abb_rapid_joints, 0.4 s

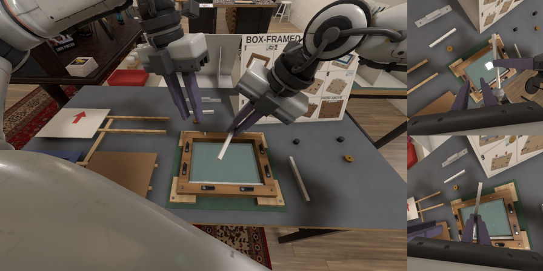R joints 113 16 -102 96 -64 60 75, 420 79 123, 1 38 -92, 0 -92 -38, 8. L joints 104 57 -80 116 -66 94 63, 380 183 167, -1 -24 -97, 0 -97 24, 30. Torso joints 308. Base. Camera 139 34 422, 58 28 -77, 44 -90 0
T_ROB_R: MoveAbsJ [112.7,15.7,-102.3,96.3,-63.5,60.3,75.3], vmax, fine, tool0;
T_ROB_R: g_MoveTo 8.0;
T_ROB_L: MoveAbsJ [104.0,56.7,-80.0,115.8,-66.4,93.6,63.4], vmax, fine, tool0;
T_ROB_L: g_MoveTo 30.0;
Set_torso [307.7];
Set_base [0.0,0.0,0.0];

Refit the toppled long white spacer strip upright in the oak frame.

T_ROB_R: MoveAbsJ [115.2,12.8,-104.5,96.5,-64.6,60.1,84.4], vmax, fine, tool0;
T_ROB_R: g_MoveTo 7.1;
T_ROB_L: MoveAbsJ [102.1,54.9,-80.5,111.1,-68.4,95.4,53.1], vmax, fine, tool0;
Set_base [0.0,-0.1,0.0];
